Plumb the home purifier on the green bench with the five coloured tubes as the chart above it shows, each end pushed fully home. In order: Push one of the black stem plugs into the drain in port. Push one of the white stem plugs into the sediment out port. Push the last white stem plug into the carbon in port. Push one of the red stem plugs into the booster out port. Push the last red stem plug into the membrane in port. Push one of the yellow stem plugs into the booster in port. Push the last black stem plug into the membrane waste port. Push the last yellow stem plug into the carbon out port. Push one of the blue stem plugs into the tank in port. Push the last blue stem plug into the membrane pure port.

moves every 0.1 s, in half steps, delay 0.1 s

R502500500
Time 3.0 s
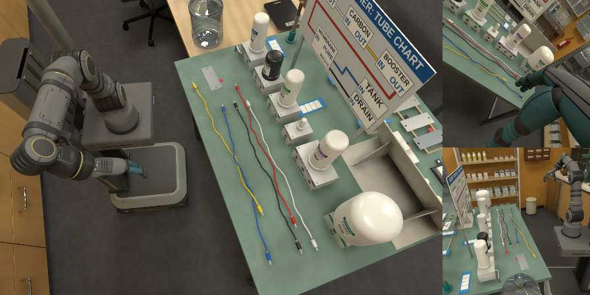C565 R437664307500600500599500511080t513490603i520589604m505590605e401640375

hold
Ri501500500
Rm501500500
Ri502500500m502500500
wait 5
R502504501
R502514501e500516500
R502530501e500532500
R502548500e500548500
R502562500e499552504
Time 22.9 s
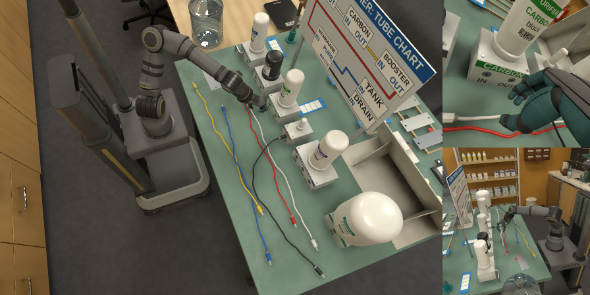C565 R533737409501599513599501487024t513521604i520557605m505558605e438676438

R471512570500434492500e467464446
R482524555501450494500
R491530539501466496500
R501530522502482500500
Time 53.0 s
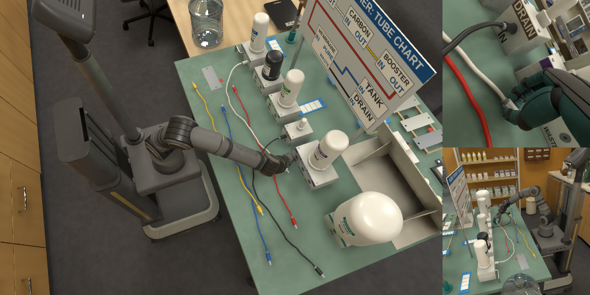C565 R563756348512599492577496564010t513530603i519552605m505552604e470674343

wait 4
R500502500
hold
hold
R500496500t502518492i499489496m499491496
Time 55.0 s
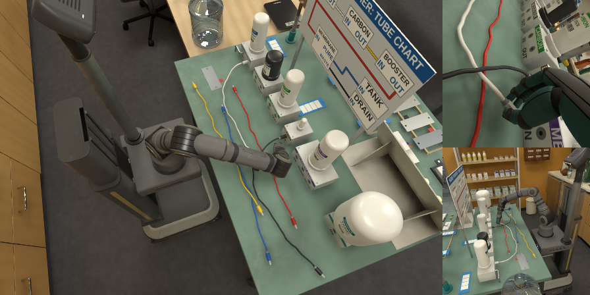C565 R555748357519598503504496600009t513530603i520551605m505551604e474678338

R474458539502444483500
R471466552505462487500
R470474566508476492500
R466486586510486498500
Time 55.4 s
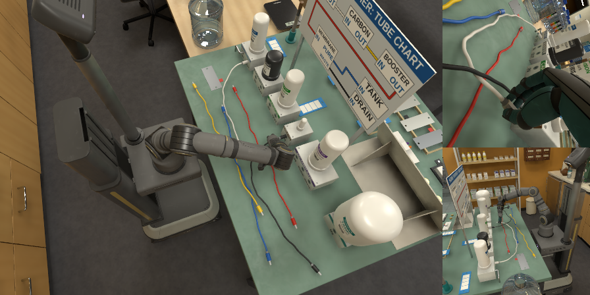C565 R550742366525596511477495597009t513530603i520551605m505551604e472677340

R463494599510490500500
R461498608511492502500
R460500610513492503500
R460500610513492503500
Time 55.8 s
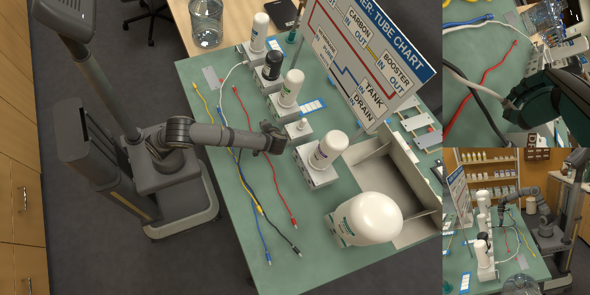C565 R544741383524595518471489595009t513529603i520551605m506551604e469673345

R459500608511492504500t503521491i498490496
R461500606511492504500
R464504601510494506500
R472514584505494511500
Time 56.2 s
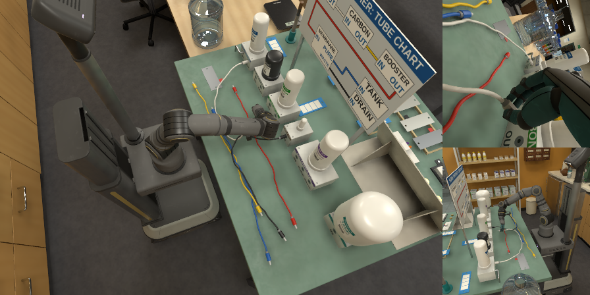C565 R537742402521594525467482593009t512530603i520551605m506551605e468672349

R483526568502492518500
R495532542499494521500
R503532522496494519500
R504522509497496513500
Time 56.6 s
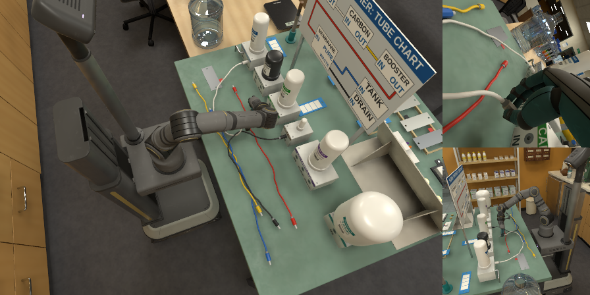C565 R535746411510596526466479592009t512530603i520551605m506552605e475675349

R503512503497498507500
Rt505521491
R500500500
hold
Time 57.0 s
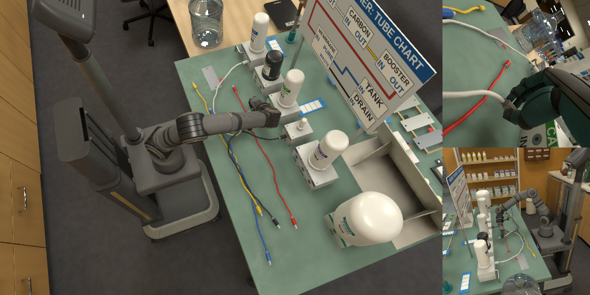C565 R535748411507597525466479591009t512529603i520551605m506552605e478677349

hold
hold
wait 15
Rt506521490
hold
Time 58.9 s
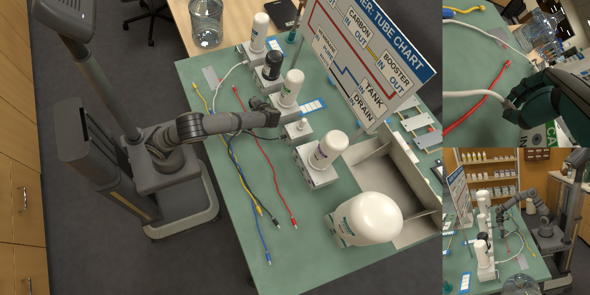C565 R535748411507597525466479591009t513529604i520551605m506551605e477677349

hold
R504498501500502500500
R513498503500506500500
R527498508501510498500t503520491m499490495
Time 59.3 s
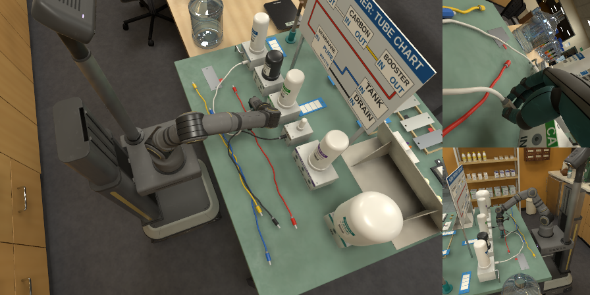C565 R535748411507597525466479592009t515530603i520552605m506551605e478677349

R542498515501510498500
R549498517501508498500
R547498516
R536498512500504500500
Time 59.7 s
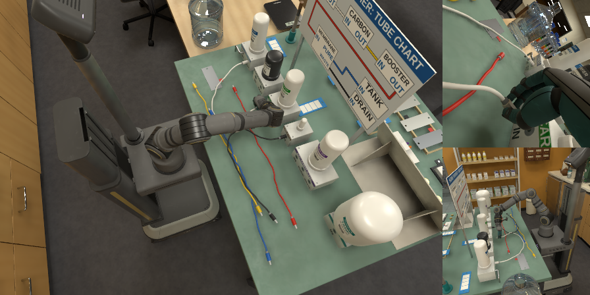C565 R542748414509596525470479593009t514530603i520552605m505551604e482680350

R527500510
R520500508
R517500504
hold
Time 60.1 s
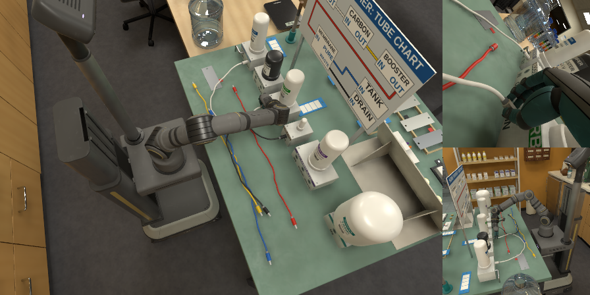C565 R546748415509596525471479593009t514530603i520552605m505551604e485682350

hold
hold
hold
R506500499t502524489i497486495m499488494
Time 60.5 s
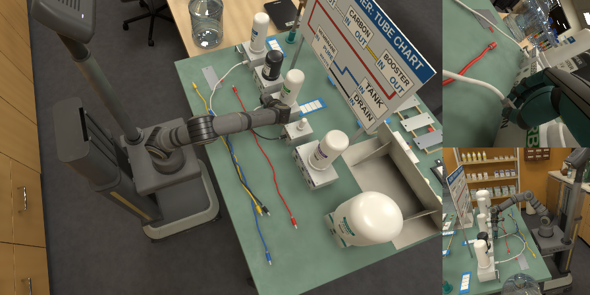C565 R547747416509596525471479593009t515530603i520552605m505551604e485682350

R508500498t503529484i497483493m499485492
R512502499t503530484
R512502497i497482493m499483492
hold
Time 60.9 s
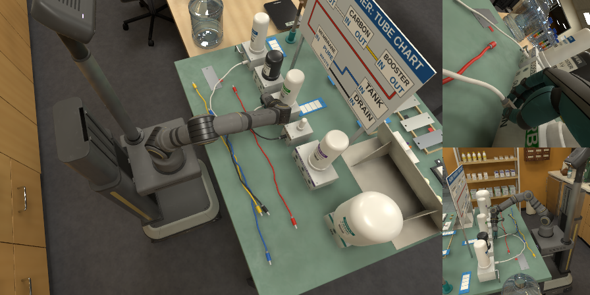C565 R547748416509596525471479593008t514531603i520552605m505551604e486683351

hold
hold
hold
R514502497
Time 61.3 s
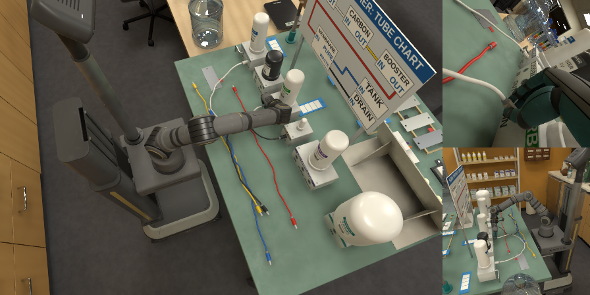C565 R547748416509596525470479593008t513531603i516552605m502551605e486683351

R518502496
R521502495
R524502497
R526504496
